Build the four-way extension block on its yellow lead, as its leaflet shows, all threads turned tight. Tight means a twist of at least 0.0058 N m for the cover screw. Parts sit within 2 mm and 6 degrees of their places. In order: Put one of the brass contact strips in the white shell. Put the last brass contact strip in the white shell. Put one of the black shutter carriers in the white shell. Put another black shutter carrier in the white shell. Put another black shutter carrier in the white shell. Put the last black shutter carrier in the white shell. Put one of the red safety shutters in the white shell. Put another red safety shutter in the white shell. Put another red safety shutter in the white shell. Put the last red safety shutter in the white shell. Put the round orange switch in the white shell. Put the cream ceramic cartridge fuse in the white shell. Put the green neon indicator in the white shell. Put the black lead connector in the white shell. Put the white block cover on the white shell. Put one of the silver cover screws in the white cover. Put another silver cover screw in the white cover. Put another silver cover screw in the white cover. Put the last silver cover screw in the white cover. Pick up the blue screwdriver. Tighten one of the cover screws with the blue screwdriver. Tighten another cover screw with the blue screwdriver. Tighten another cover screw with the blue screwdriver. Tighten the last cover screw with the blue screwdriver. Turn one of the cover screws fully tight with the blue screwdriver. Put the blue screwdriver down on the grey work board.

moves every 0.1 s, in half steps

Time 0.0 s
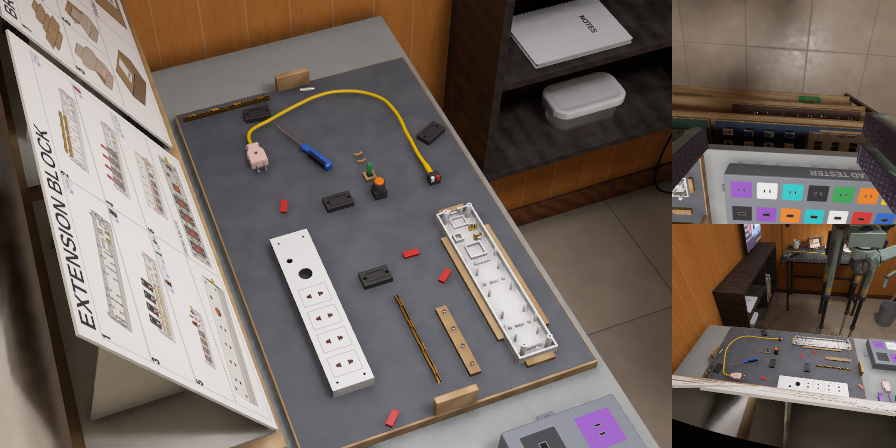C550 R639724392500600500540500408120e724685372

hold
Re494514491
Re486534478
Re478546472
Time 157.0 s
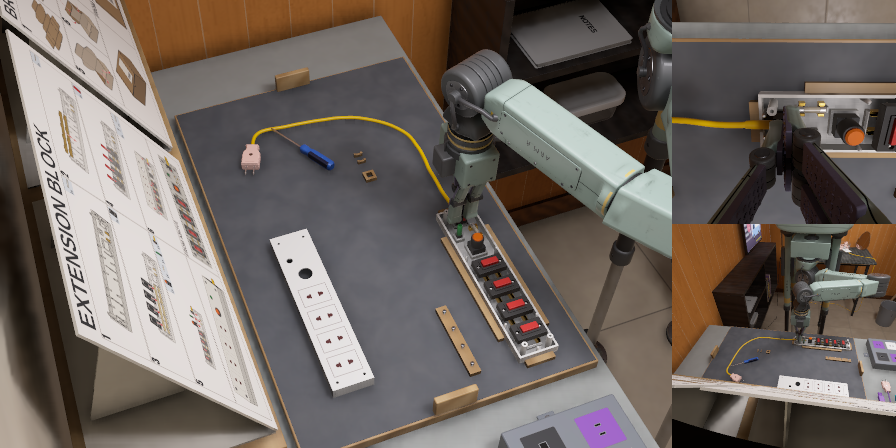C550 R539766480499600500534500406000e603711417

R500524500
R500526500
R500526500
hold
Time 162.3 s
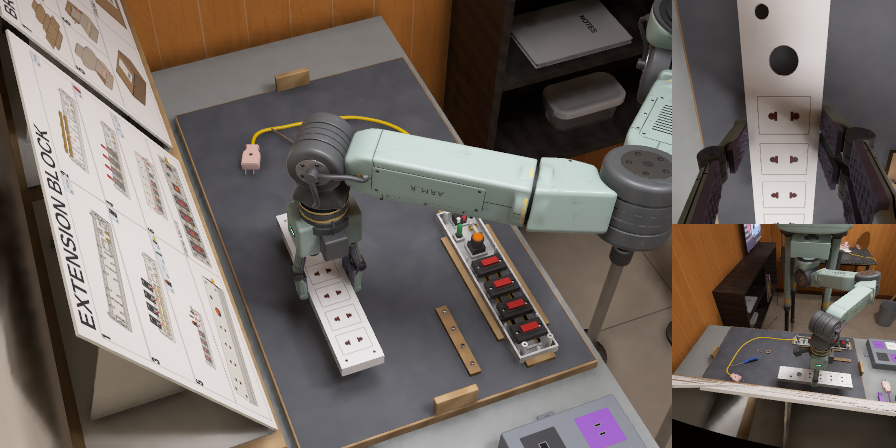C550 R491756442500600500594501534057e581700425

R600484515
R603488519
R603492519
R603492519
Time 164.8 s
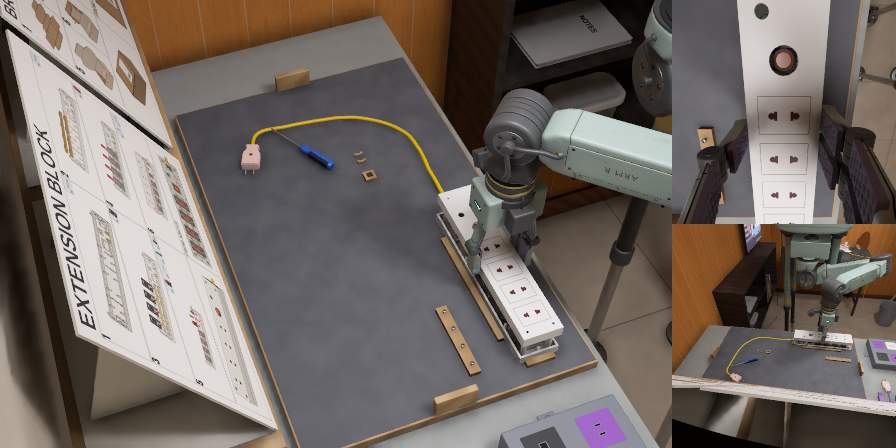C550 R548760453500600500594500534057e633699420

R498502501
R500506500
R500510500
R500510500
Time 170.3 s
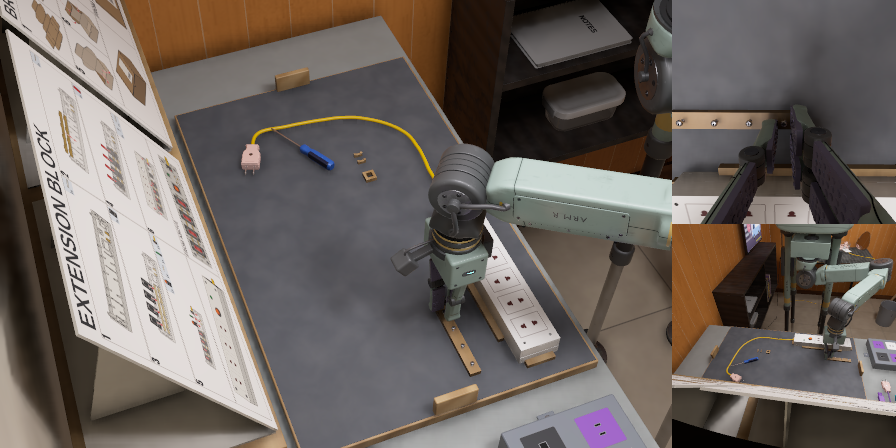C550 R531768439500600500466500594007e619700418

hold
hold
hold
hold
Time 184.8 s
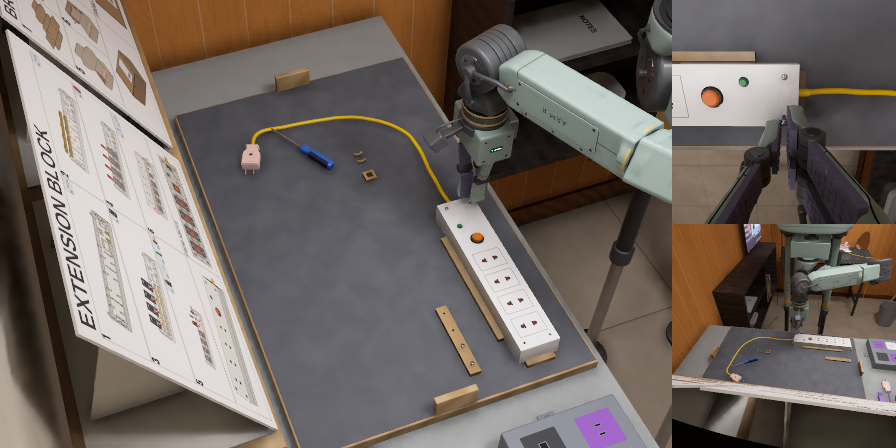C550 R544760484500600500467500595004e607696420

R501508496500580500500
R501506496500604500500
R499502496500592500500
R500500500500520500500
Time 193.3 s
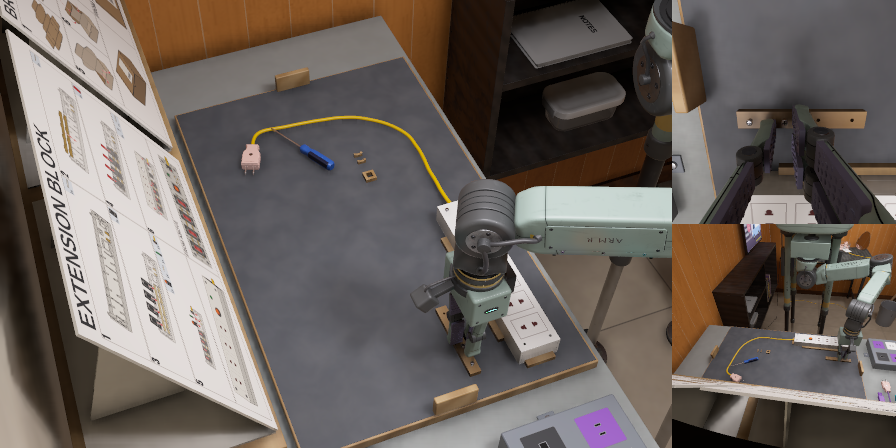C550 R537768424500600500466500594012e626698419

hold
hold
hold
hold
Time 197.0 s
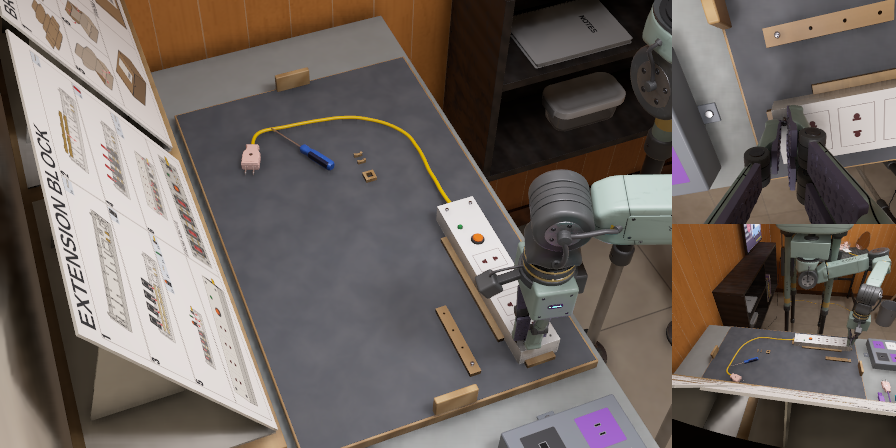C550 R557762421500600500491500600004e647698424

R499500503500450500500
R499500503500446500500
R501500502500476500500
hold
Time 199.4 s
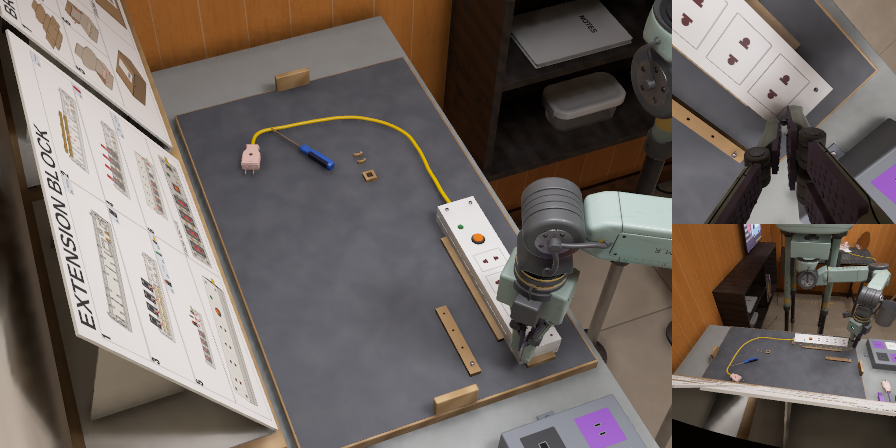C550 R554763420500600500588500453004e644713420

R500500500500498500506
hold
hold
hold
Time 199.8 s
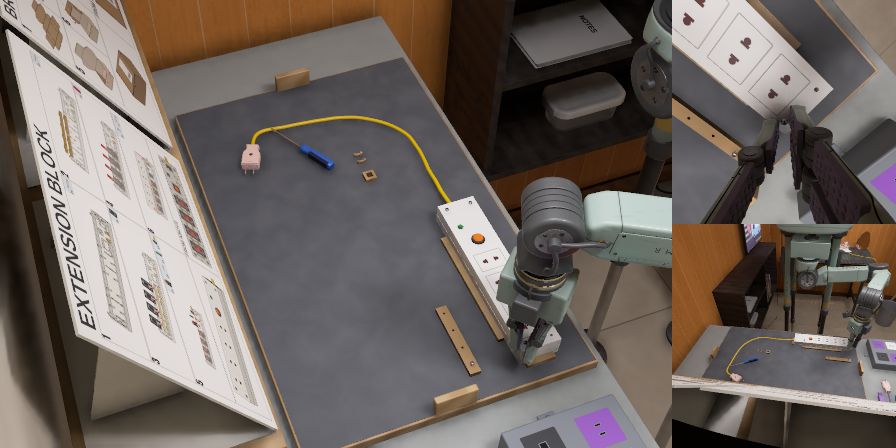C550 R554763420500600500589500454011e644713420

hold
hold
R498490501500488500500
R494478500500472500500
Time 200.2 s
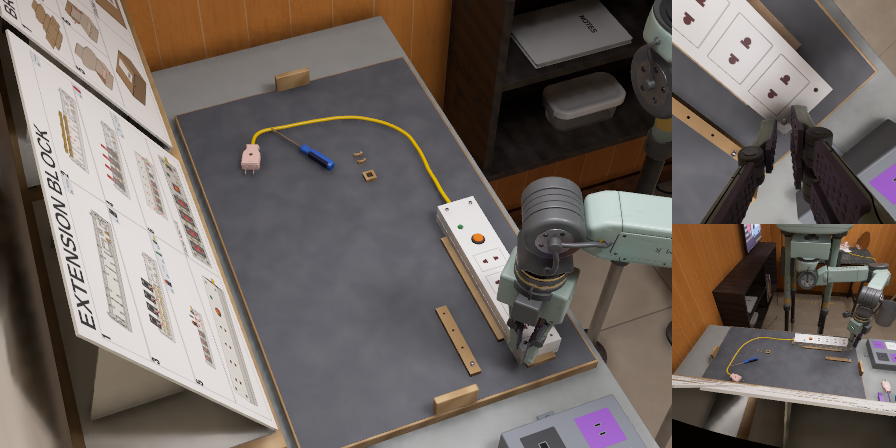C550 R554762420500600500590500457012e644713420

R487478498500446500500
R482488497500420500500
R478498497500402500500
R477500495498396501507
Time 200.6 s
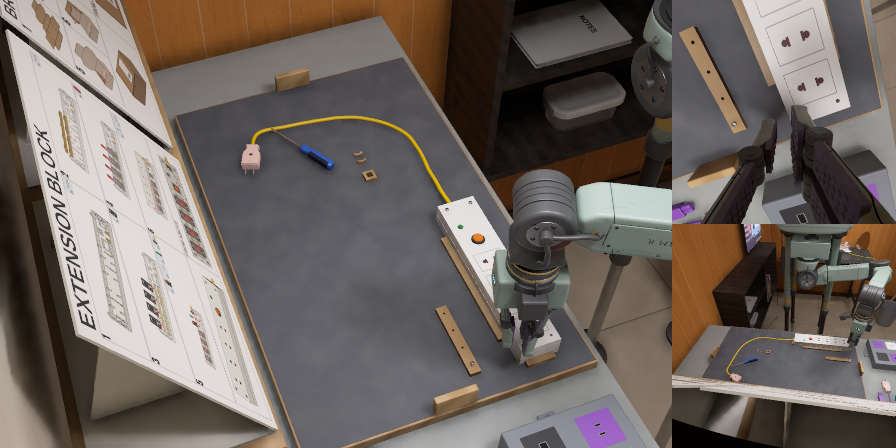C550 R551759419500600500600500507012e640707420

R478502497500394500500
R476500497500392500500
R478502497500396500500
R477500495498396501500
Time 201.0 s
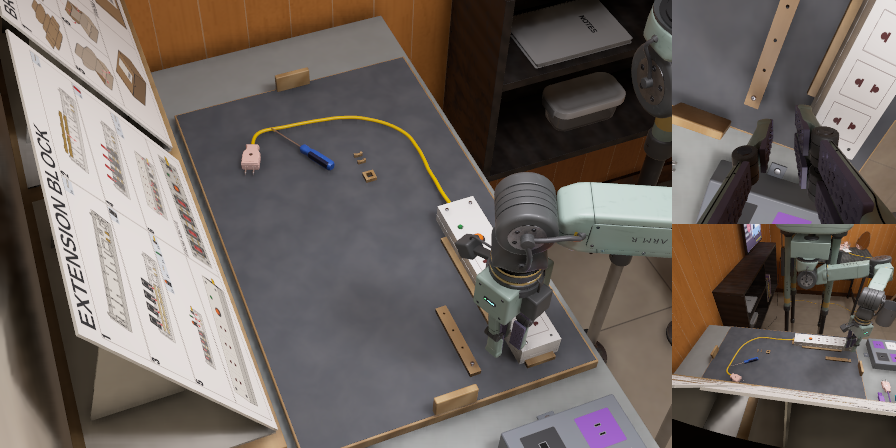C550 R546759418501600500567499574019e636702420

R478500497498396501500
R478502497500396500500
R478506497501398502500
R478512497501404502500
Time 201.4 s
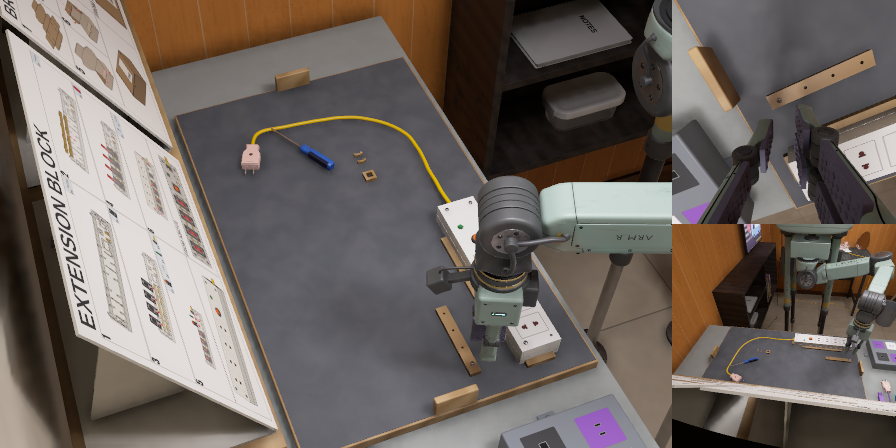C550 R541760418500600500499500600019e631697420

R487522498498434501500
R493530498500462500500
R497522499500484500500
hold
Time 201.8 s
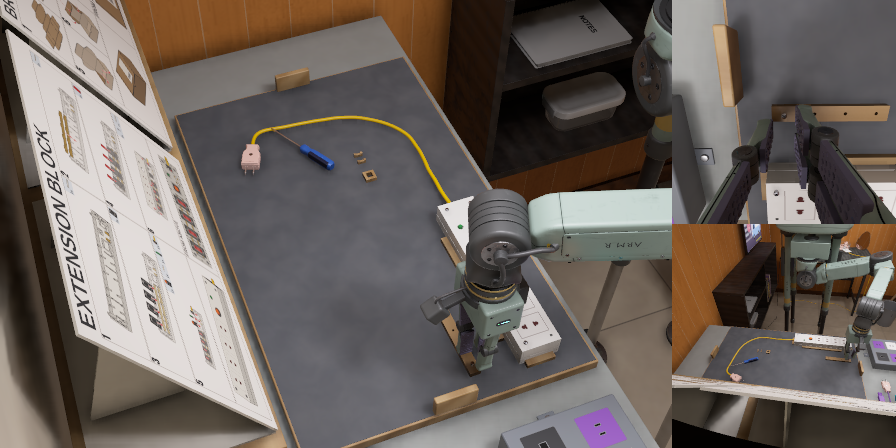C550 R539765417500600500466500594019e629696420

hold
hold
R500508500
R501514502500502500495
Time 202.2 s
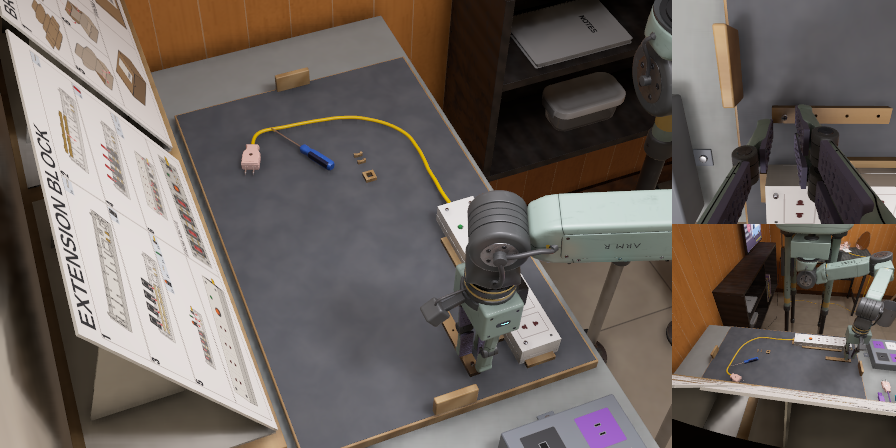C550 R539766417500600500466500594019e629697420

R501516502
R500512500e501514496
R500508500
hold
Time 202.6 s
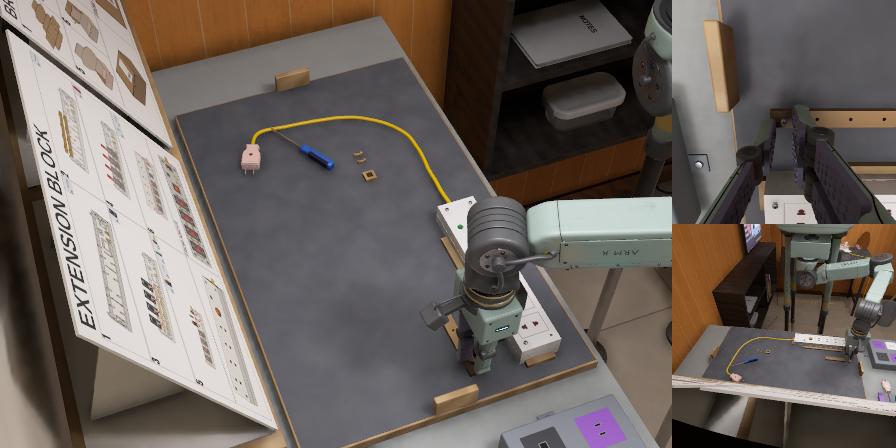C550 R539768418500600500466500594014e629699419

R500502500
R500500500500500500486
hold
hold
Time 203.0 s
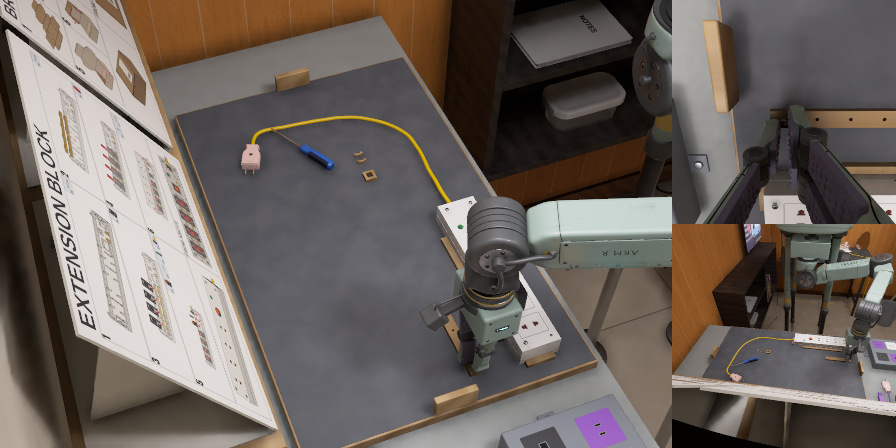C550 R539768418500600500466500594005e629699419

hold
hold
hold
hold
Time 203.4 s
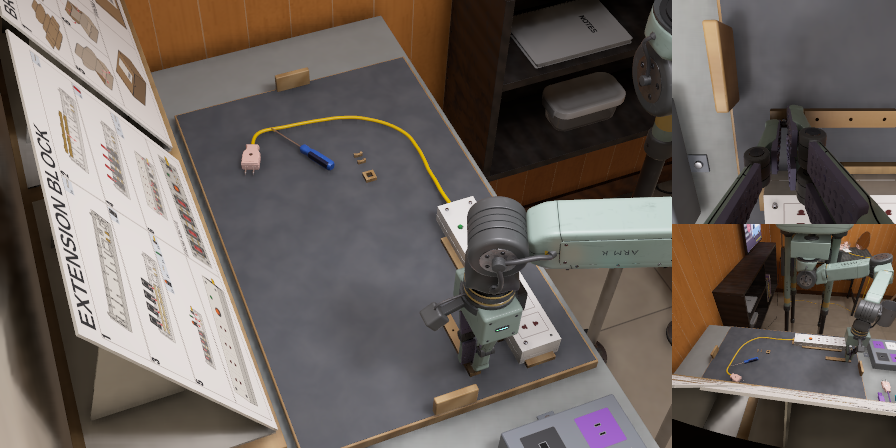C550 R539768418500600500466500594004e629699419

hold
hold
hold
R500492500
R500482500
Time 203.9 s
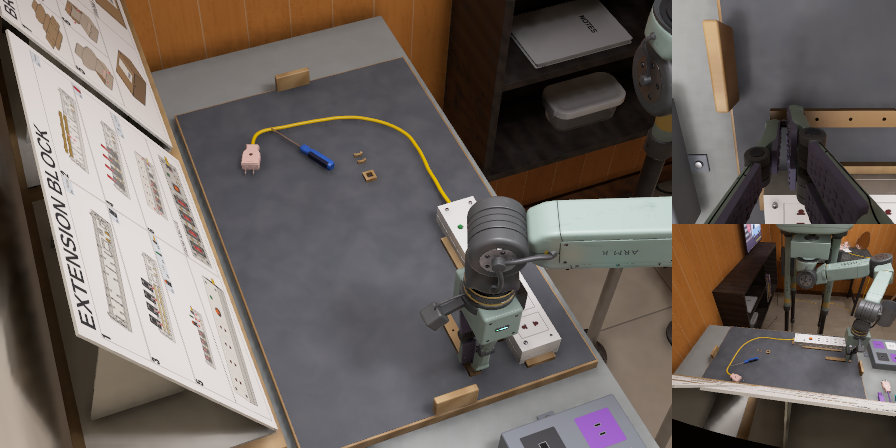C550 R539768418500600500466500594004e629699419

R500468500
R504458501
R528448508
R556450515
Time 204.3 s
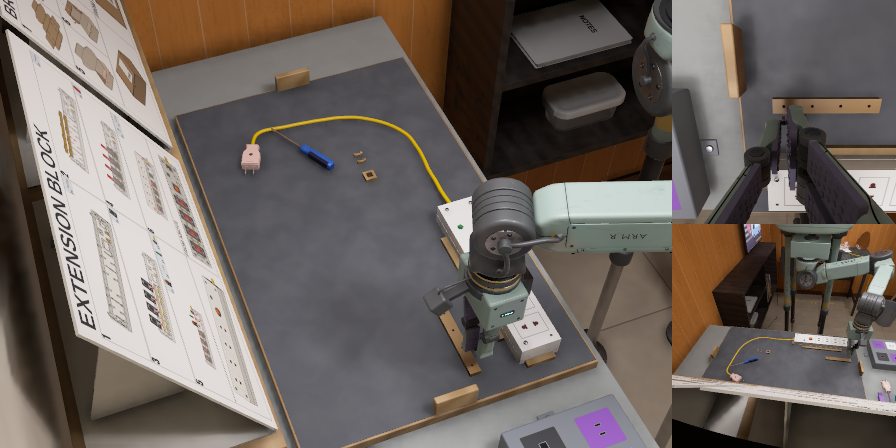C550 R541759418500600500466500594004e632695421

R582462524
R594478528
R594494528
R584504525
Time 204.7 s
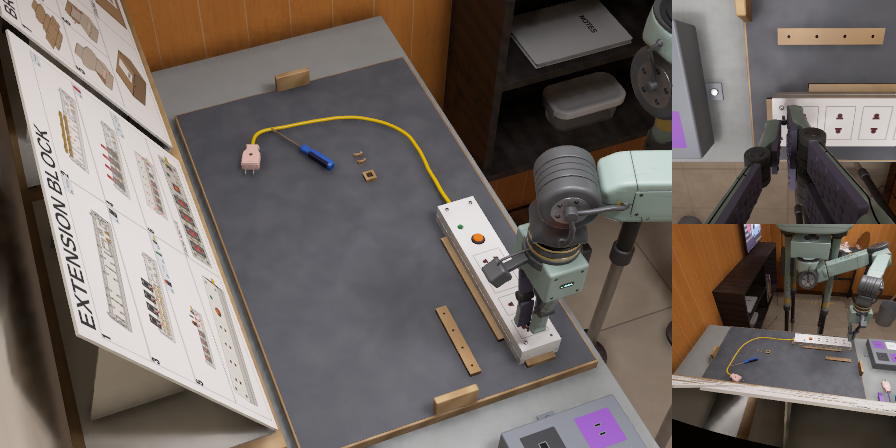C550 R559754423500600499466500594004e650692428

R554518516
R521530508
R504526501
R500510500
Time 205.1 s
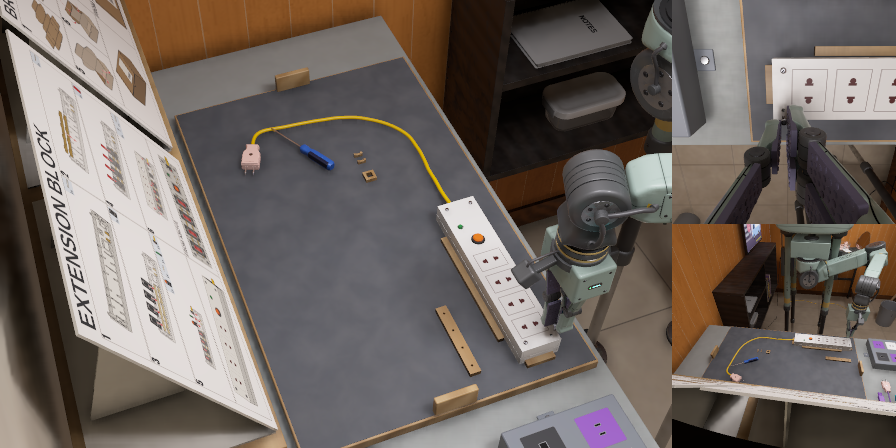C550 R566758425500600500466500594004e657694430

hold
hold
R497504499
R495506497
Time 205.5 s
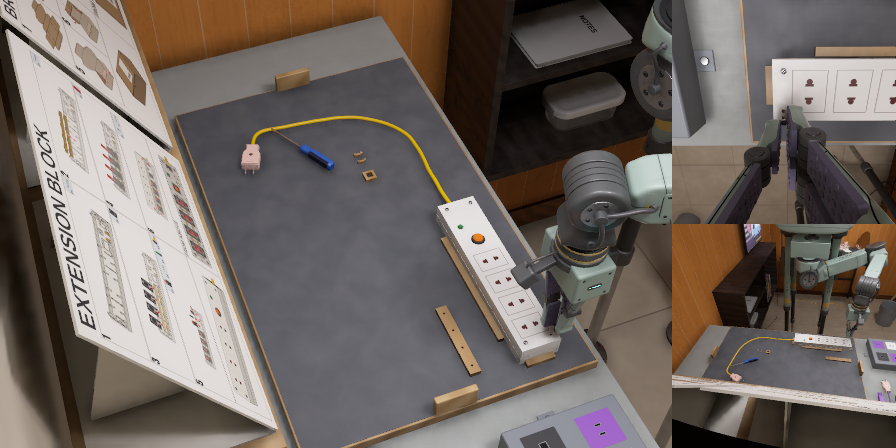C550 R566759425500600500466500594004e656694430

R495506497
R497506499500506500500
R499506498500542500500
R501508496500582500500
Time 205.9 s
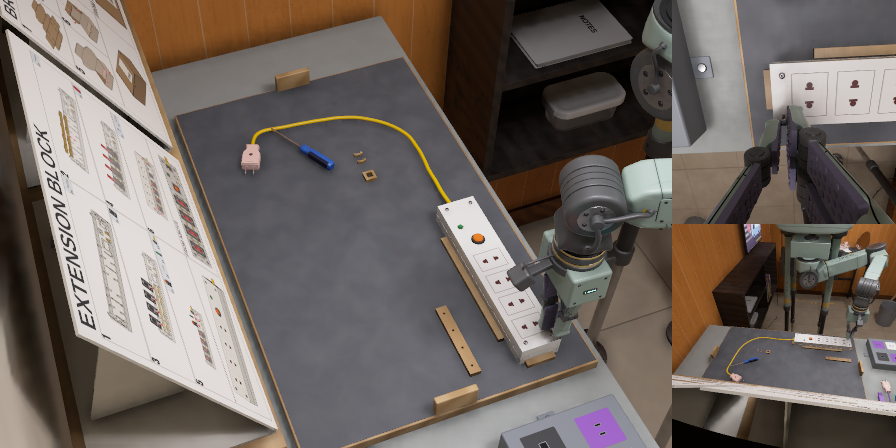C550 R566760425500600500477500597004e656695429

R500506494500602500500
R500502494500594500500
R500500500500522500500
R501500504500442500500
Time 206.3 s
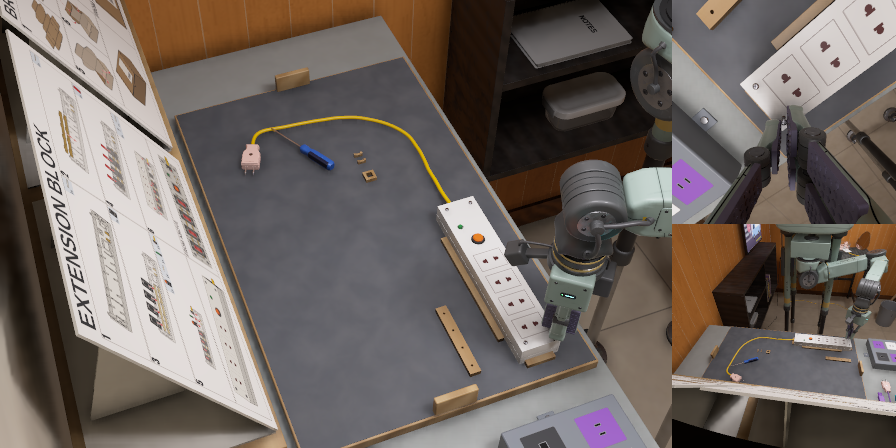C550 R566761424500600500529500596004e656701427

R500504506500400500500
R500506506500408500500
R501504502500480500500
R501500497500542500500
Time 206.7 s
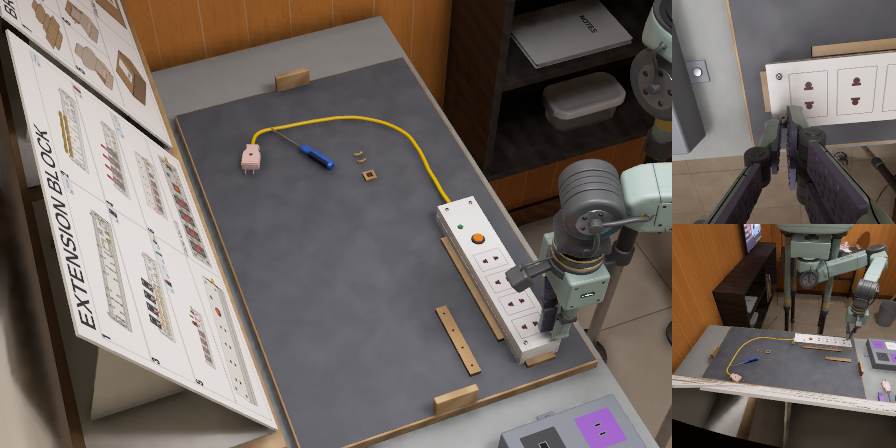C550 R566761425500600500479500598004e656696429

R499500498500514500500
R499502503500450500500
R499502503500446500500
R501500502500476500500
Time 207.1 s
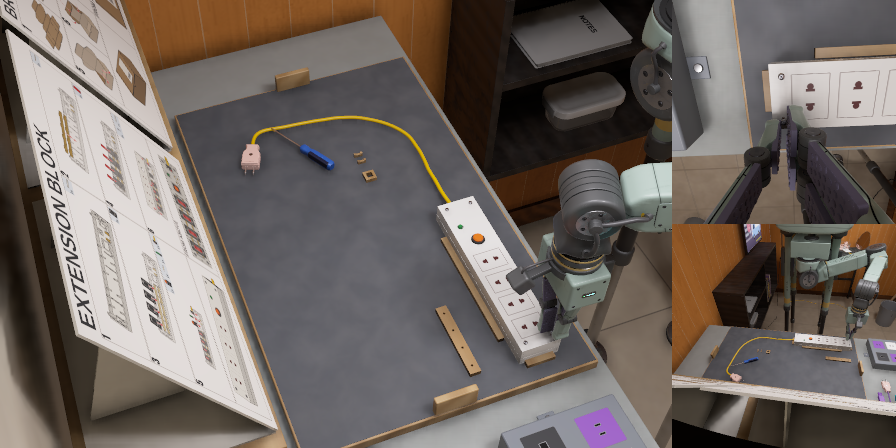C550 R566762425500600500468500595004e656695429

hold
hold
R500504500
R500510500500506500500
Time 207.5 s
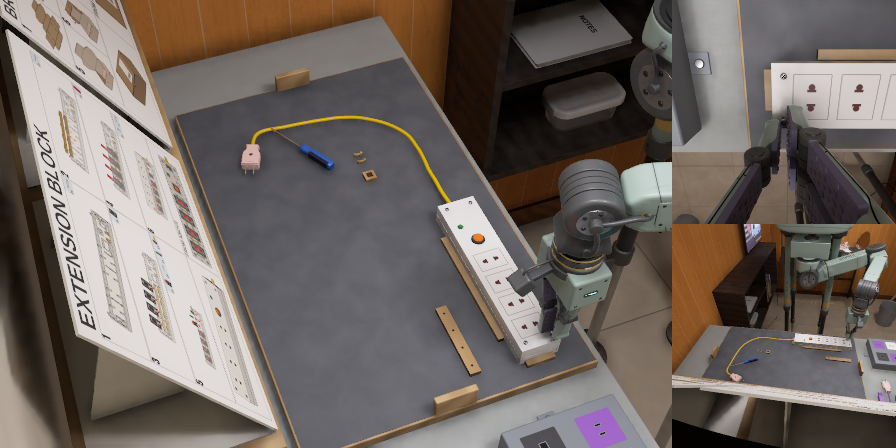C550 R566762425500600500466500594004e656695429

R499508498500532500500
R499504496500562500500
R501502496500590500500
R500502494500608500500
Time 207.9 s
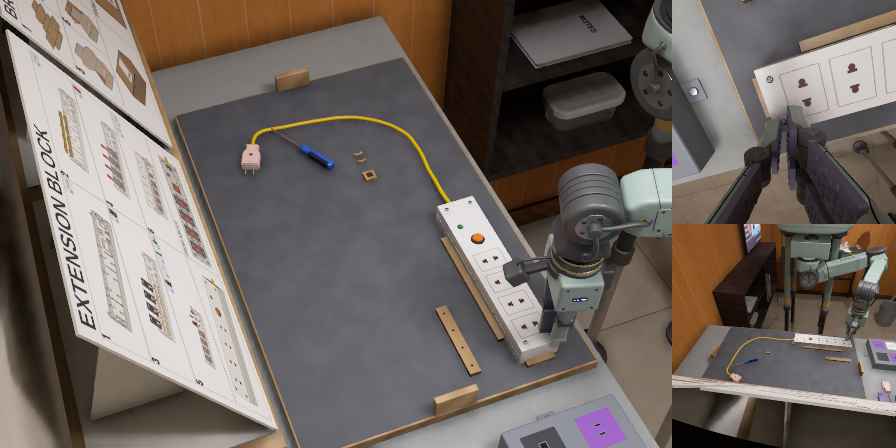C550 R566763424500600500505500600004e656699428

R498502494500618500500
R496502495500616500500
R496502495500618500500
R494502496500620500500
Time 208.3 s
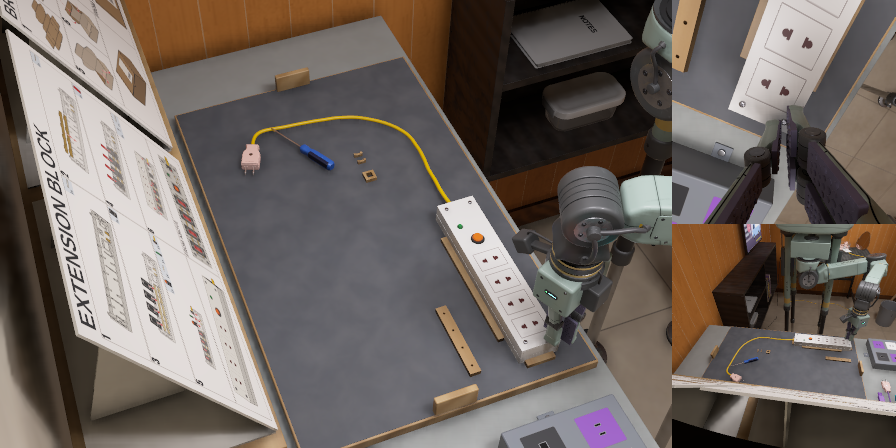C550 R565763423500600500578500563004e655707426

R495502497500620500500
R494502500500618500500
R494502502500620500500
R494502502500610500500
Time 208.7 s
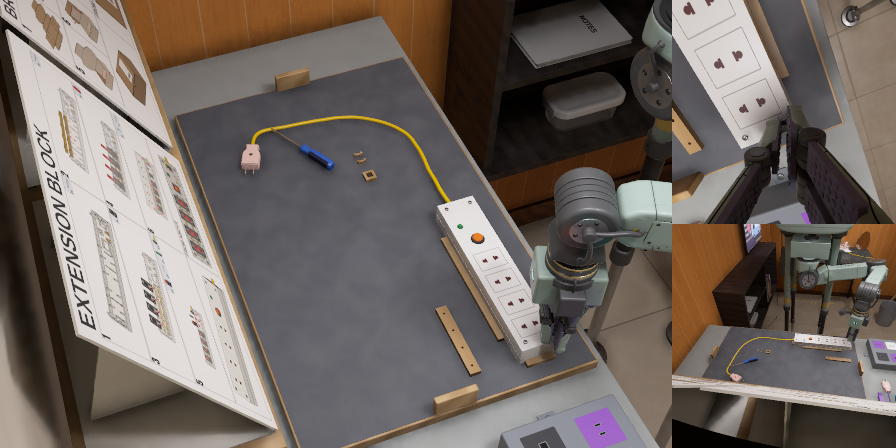C550 R564763423500600500599500483004e654713424

R499502503500574500500
R501502502
hold
hold
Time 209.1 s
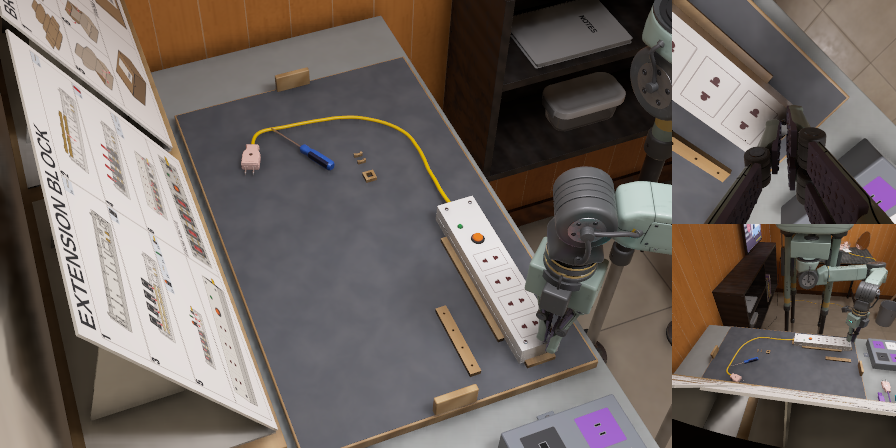C550 R563763423499600500588500452004e653715423

R503502501501500497510
R503500501501500497506
hold
hold
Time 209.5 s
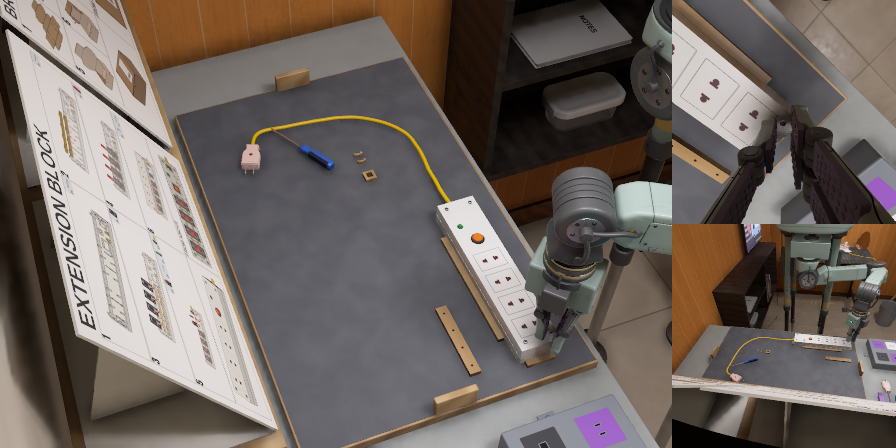C550 R563763423500600500588500452012e653715423

hold
hold
R498484501
R494468506500504500500
R472466530498518501500
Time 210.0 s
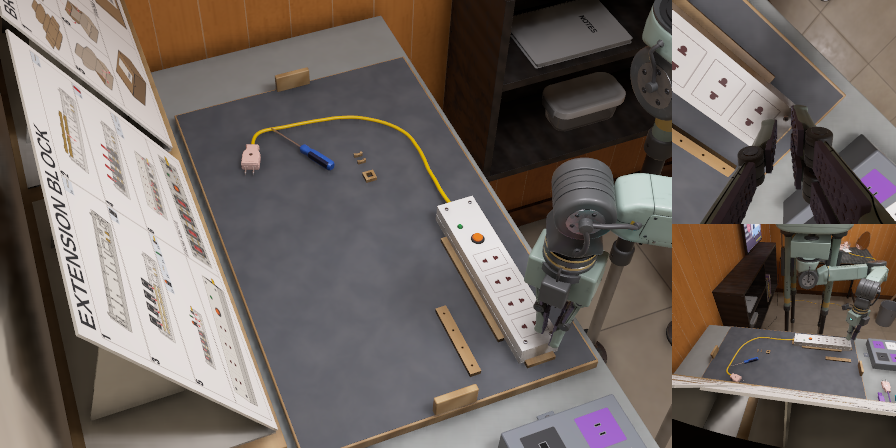C550 R562758424500600500587500450012e652713423

R451476556500532500503
R435490572500540500500
R430498580500544500507
R426500583500546500500
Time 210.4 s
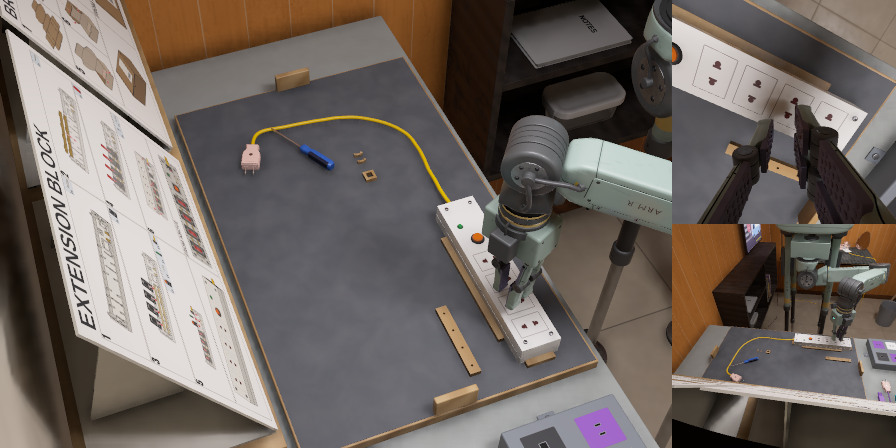C550 R549756440500600499568499427019e638710419

R426500583502546499500
R428502583503546501500
R426502583501546502504
R428500581501546502500
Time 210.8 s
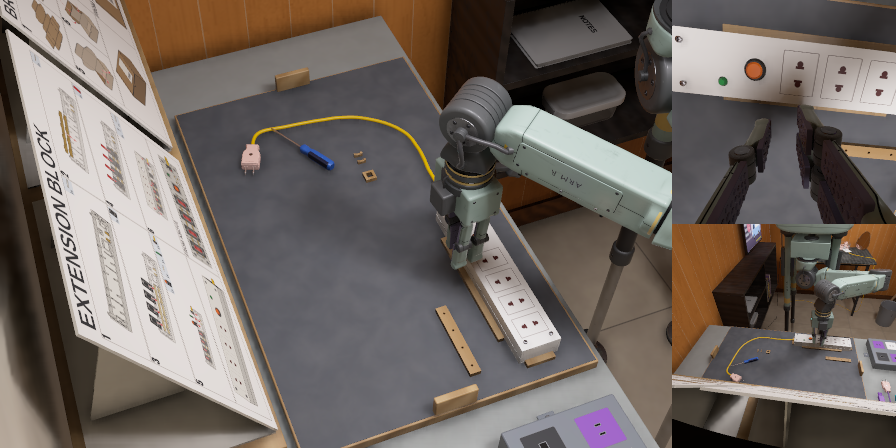C550 R534757457500600499540499408023e616709416

R426500583501546502500
R428500583500546500500
R426500583500546500503
R426500583501546502500
